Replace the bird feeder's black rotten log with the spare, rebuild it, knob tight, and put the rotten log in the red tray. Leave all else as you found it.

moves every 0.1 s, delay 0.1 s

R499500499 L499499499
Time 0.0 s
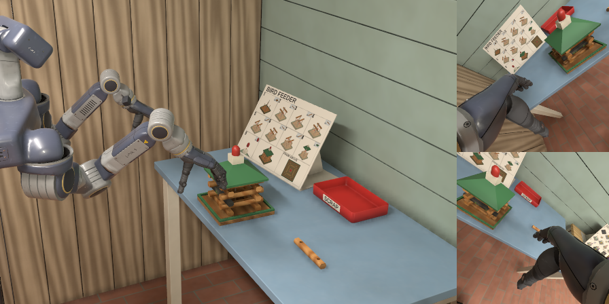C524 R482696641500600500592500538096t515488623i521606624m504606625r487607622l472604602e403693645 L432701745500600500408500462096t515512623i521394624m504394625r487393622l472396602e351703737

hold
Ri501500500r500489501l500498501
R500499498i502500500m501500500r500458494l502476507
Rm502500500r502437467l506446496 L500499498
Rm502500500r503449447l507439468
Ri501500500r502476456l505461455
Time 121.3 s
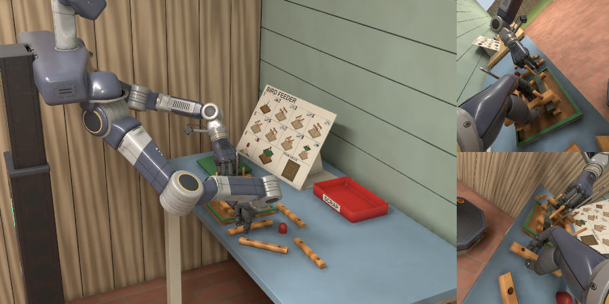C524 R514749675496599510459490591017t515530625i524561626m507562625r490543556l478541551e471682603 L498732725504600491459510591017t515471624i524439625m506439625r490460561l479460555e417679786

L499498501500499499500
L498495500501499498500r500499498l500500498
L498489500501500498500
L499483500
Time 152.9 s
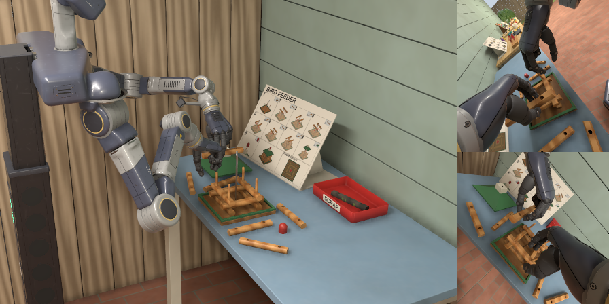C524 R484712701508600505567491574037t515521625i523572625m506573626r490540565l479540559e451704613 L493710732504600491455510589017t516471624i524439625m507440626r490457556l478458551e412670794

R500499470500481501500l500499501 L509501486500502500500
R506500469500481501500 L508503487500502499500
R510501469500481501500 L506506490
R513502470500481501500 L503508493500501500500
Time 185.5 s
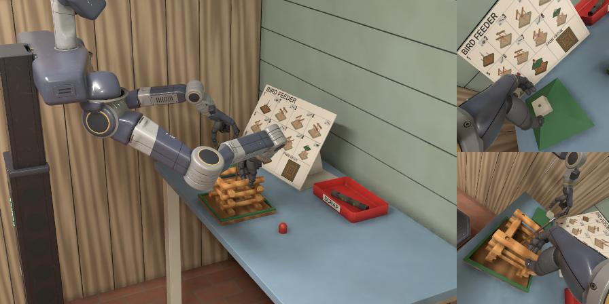C524 R518723707497600509456491589017t515530624i523562625m507562626r490543556l478542551e484673622 L498725793500600500408500460058t515490624i524417625m506417625r490459566l479461560e396685793

Rt500498500i500501500m500501500 L498516500i500505500m500505500
R499499499t500497500i500503500m500503500 L499516500500499499500t500496500i500505500m500505500
R499492499t500497500i500504500m500504500 L499513500t500496500i500505500m500505500
R499483499t500493500i500508500m500510500r500499502l500499501 L499509500i500505500m500505500e500501500
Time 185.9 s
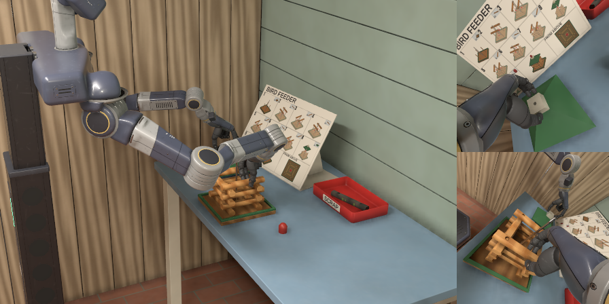C524 R518722707497600509456491589022t514527624i523565625m507564626r490543556l478542551e484673622 L498732793500600500409500459045t515483624i524424625m506424625r490459566l479461560e395688791

R500474499t500489500i500512500m500513499r500496504l501497503 L499504499t500497500i500505500m500505500
R502471497r500499505l501497504 Lt500496500i500505500m500505500
R505478492499503500500r500499503l501499505 Li500501500m500502500
R508489488499506500500t501498500r500501505l500500503e500492492 Li500502499m500502499
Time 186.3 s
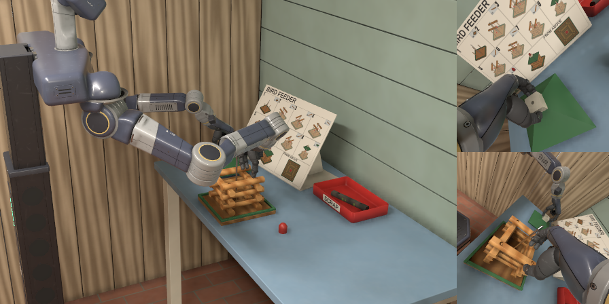C524 R519711705498600508458492590046t514517624i523577625m507577625r490541560l478539555e486668620 L498734793501600500409501459037t515480624i524428626m506428626r490459566l479461560e395689791

R515502479499511500500l500500502e498497488 Lt501488498i499506499m500506498r500500498l500500498
R522513471498515500500l500500502e494503485 Lt502481496i499511498m500510497r500500497
R526519466497517500500r500500502e492506485 Lt502479495i499511498m500510497l501500497
R528521465497517500500l501500502e492506487 Lt502478494i499512497m500512496r500500497
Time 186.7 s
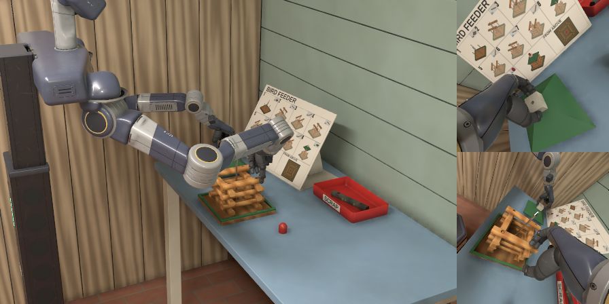C524 R527714696499600506474494596047t515516624i523577625m507578625r490541564l478539557e484668615 L498734793500600500409500459035t515479624i524429625m506429625r490459564l479461558e395689791

R528522464497517500500r500499501e492506489 Lr500500497l501500498
R527522465497518500500r500499501e494505491 L499497500m499511497l500500498
R523522470497517499500l500500501e495505494 L499490500r500500497l500500498
R518523477497514499500e496507498 L500481498
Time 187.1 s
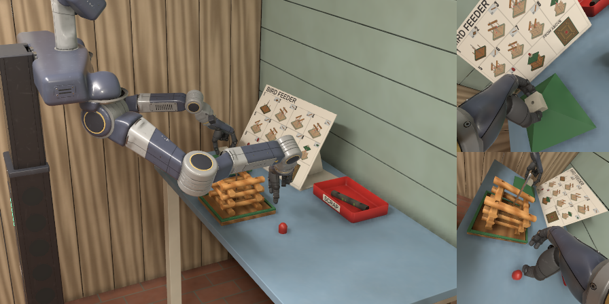C524 R541726679500600501503499600047t515516624i523577625m507578625r490540566l479539559e480671608 L498732793500600500409500459035t515479624i524429625m506429625r490460561l479461555e395688791

R511525484498508500500e498508504 L500473491r500500497l500500498
R505526491e499510508 L501467481
R502523496500500499500e499509509 L503463471r499499498l500499498
R500518499e500507508 L504464463
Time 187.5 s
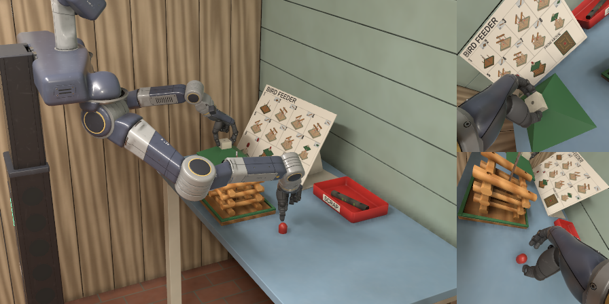C524 R544736674499600500511500599047t515516624i523577625m507578625r490540566l478539560e479674610 L498721787501600500409501459035t515479624i524429625m506429625r491460558l479460553e397685793

R499509500 L505463460
L505462459r500499499l500499499
L504462459
L504463459e532479492
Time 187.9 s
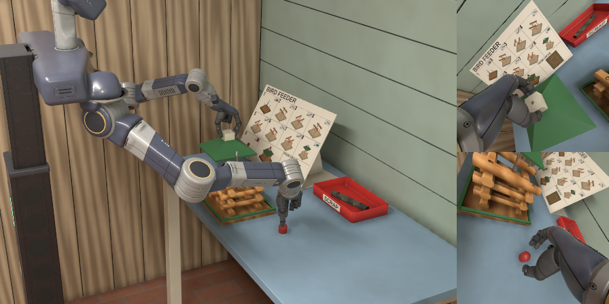C524 R545739674500600500511500599047t515516624i523577625m507578625r490540566l478539560e479676611 L501704768501600500409501459035t515479624i524429625m506429625r490458557l478459552e410678791

L504463459r500499499l500499499e533477490
L504462459e533477486
L504463460e533476483
L504463460e532476480
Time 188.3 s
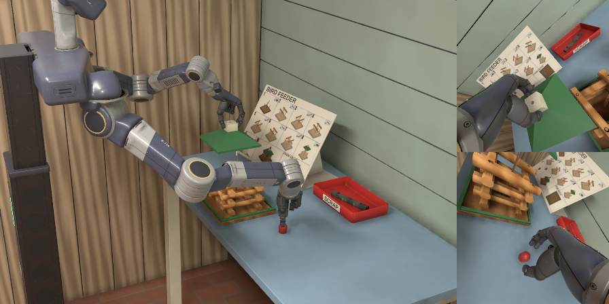C524 R545739674500600500511500599047t515516624i523577625m507578625r490540566l478539560e479676611 L504688750501600500409501459035t515479624i524429625m506429625r490458556l478458551e424668786

L504466457500499501500e532475476
L505470455e531476471
L505479453e526482470
L505489452e522486469
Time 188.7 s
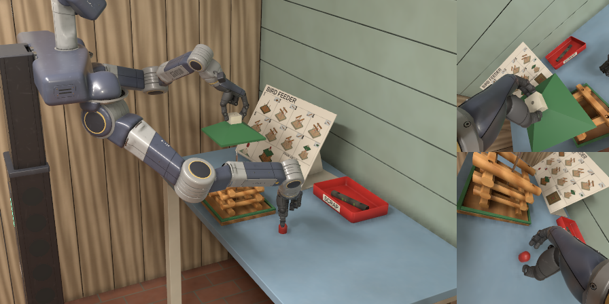C524 R545739674500600500511500599047t515516624i523577625m507578625r490540566l478539560e479676611 L507676730500600500409500458035t515479624i524429625m506429625r490458556l478458551e437658774

L504498460
L502504471
L501510484
R498499501 L500513494499500499500
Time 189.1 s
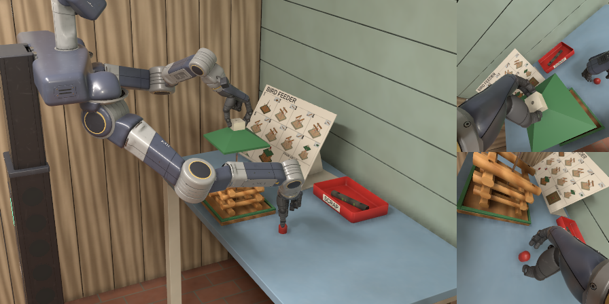C524 R545739674500600500511500599047t515516624i523577625m507578625r490540566l478539560e479676611 L508677716499600501409500458035t515479624i524429625m506429625r490458556l478458551e442656765

L498508500
hold
L498499500
hold
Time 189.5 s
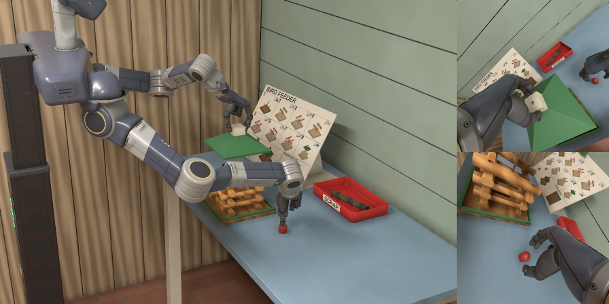C524 R545739674500600500511500599047t515516624i523577625m507578625r490540566l478539560e479676611 L509680716500600500409500458035t515479624i524429625m506429625r490458556l478458551e442659764

L499498500
hold
hold
R498498502
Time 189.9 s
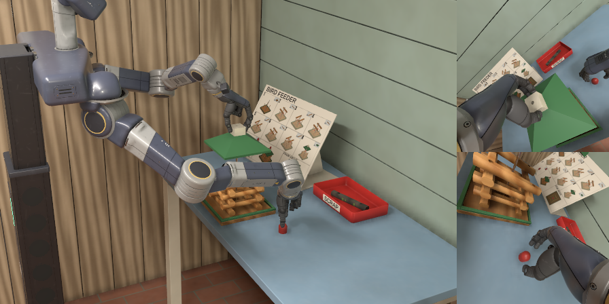C524 R545740674500600500511500599047t515516624i523577625m507578625r490540566l478539560e479676611 L509680716500600500409500458035t515479624i524429625m506429625r490458556l478458551e442659764

hold
hold
hold
L498500501501501500500
L498502502502501499500
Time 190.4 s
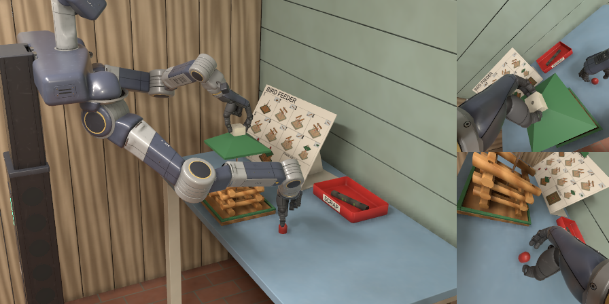C524 R545739674500600500511500599047t515516624i523577625m507578625r490540566l478539560e479676611 L509680716500600500409500458035t515479624i524429625m506429625r490458556l478458551e442659764

L498503502
L498503501
L498504501
L499506500
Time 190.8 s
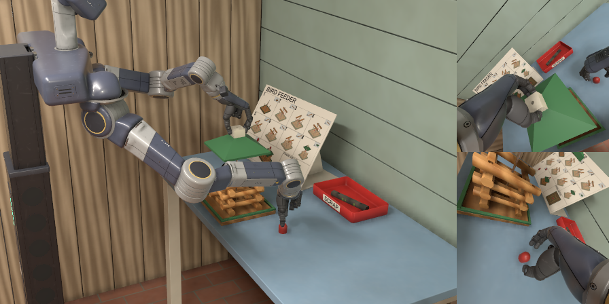C524 R545739674500600500511500599047t515516624i523577625m507578625r490540566l478539560e479676611 L509682716501600502409502459035t515479624i524429625m506429625r490458556l478458551e442660765

L499510500
L498514500
L498518501
L498521501
